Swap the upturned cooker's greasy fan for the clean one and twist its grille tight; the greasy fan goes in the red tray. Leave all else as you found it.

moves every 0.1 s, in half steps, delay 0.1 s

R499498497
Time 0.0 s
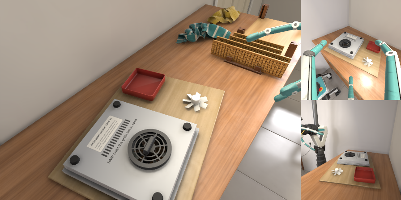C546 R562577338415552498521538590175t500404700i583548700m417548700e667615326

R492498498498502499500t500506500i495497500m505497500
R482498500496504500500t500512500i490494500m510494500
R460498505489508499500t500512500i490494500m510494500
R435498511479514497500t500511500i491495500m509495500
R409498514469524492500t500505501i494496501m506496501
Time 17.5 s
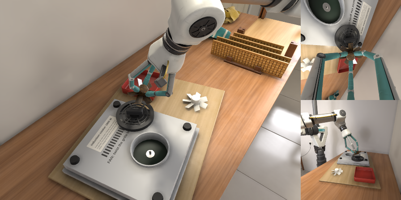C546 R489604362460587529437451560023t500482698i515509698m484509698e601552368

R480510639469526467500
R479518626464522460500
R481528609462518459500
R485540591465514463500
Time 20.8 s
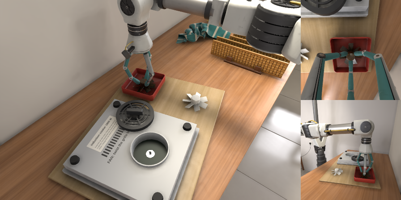C546 R486629398500600500444500583026t500481698i516510699m483510699e566559356

Rt500498500i501501500m499501500
R502498496t500495500i505503500m496502500
Rt500495501i505503500m496502500
Rt500496501i505502500
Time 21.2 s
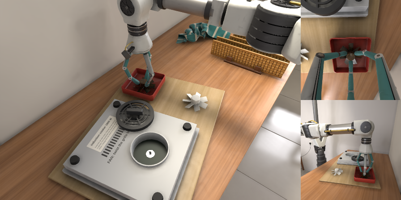C546 R486629398500600500444500583034t500476698i520512699m479512699e566559356

R502494496
R502484496m499501500
R502468496t500499500
R511448492505500504500
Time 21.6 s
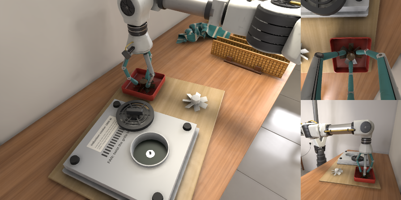C546 R486629398500600500444500583040t500474699i523513699m477513699e566559357

R523436484509500509500
R543440474518500518500
R559452466525500526500
R570464461532500531500
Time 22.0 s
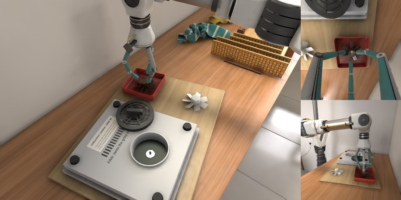C546 R488621397496600504444494582041t500473699i523513699m477514699e574556361

R583472451535500533500
R592480442534500532500
R599486437524498523500
R601492438
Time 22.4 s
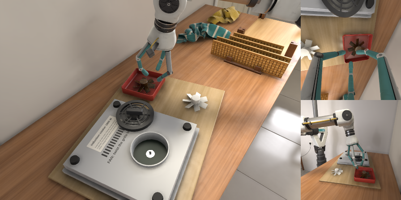C546 R501616392478594525448467579041t500473699i523513699m477514699e608556368

R597496442500498500500
R592500447490500489500
R590506452475500474500
R585512457462500464500
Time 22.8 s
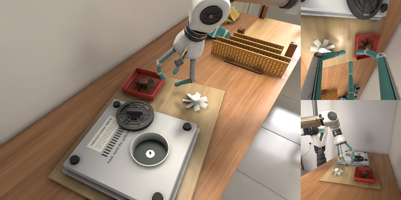C546 R515616383477594526448466578041t500473699i523513699m477514699e621556368

R579522460456500461500
R570528465459500465500
R551532473472500475500
R534530481483500485500
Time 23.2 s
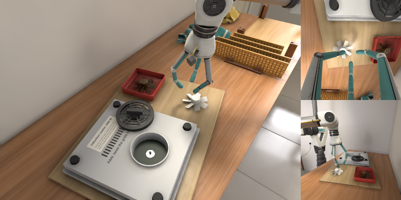C546 R529620376495600505444493582041t500473699i523513699m477514699e621558368

R519520489
hold
hold
hold
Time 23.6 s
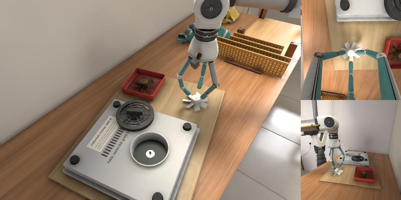C546 R532623374499600500444499583041t500473699i523513699m477514699e621559368

R499498497
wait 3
R499498497
hold
R498498499
hold
hold
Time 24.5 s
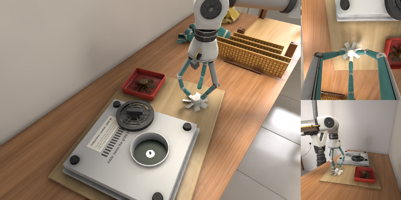C546 R532624375500600500444500583041t500473699i523513699m477514699e621559368

hold
R500498496
R498506495e498498499
R496516494
R498524495
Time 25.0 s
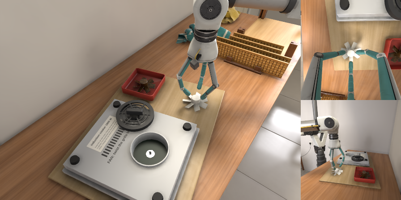C546 R532624375500600500444500583041t500473699i523513699m477514699e621559368

R499530497
R499528497
R499520497
R499512497
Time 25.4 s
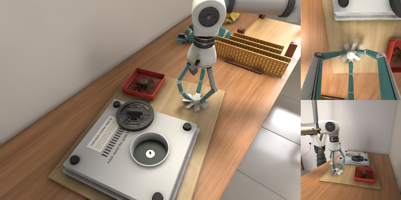C546 R532629374500600500444500583041t500473699i523513699m477514699e621560368

R499508497t500502500i499499500m501499500
Rt500508500i494497500m506496500
R501504498t500511500i491495500m509494500
Rt500501500i498499500m502499500
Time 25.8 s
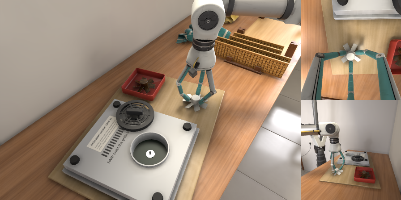C546 R531630374500600500444500583028t500481699i518510699m482510699e621561368

Rt500508498i489494497m511494497
Rt500516494i479488492m521488492
Rt500522493i473485489m527485489
Rt500520493i474485489
hold
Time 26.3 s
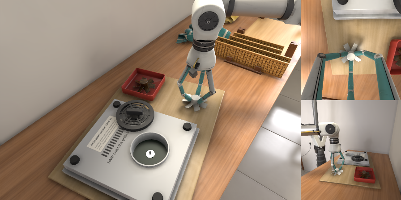C546 R532631374500600500444500583023t500483698i516510699m484509699e621561368

R499494497
R499482497
R500464496
R497432492504498502500
R496406485510498507500
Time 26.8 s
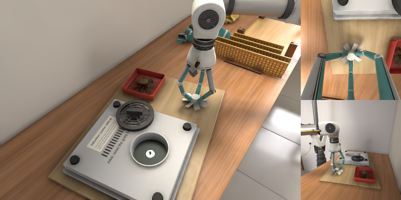C546 R532629375499600500444500583023t500483698i516510699m484509699e621560368

R486386469524494518500
R475384446536488531500
R460404421547482540500
R448430401547478545500
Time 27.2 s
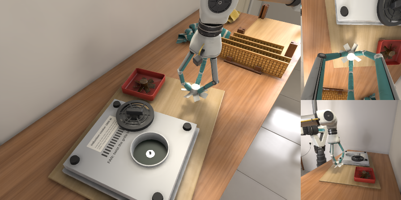C546 R529614372492599509442488580023t500483698i516510699m484509699e623555368

R437458392537474538500e494484499
R429476388525470527500
R423488388513468515500
R420496386503466504500
